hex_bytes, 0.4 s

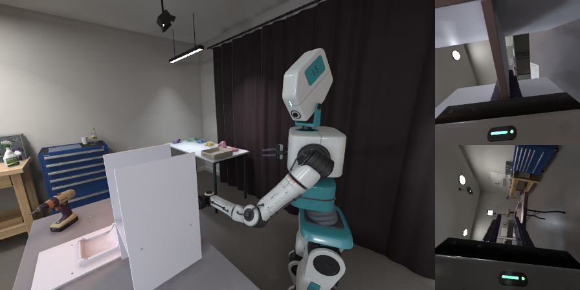R 396 431 1550, -99 1 -12, 1 100 0, 36. L -257 488 720, -77 0 -63, 0 100 0, 9. Base. Camera 703, -1 22 98, 100 3 0

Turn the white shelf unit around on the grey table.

800800800800800800B818139477F37CE7D57FCFF7800800800
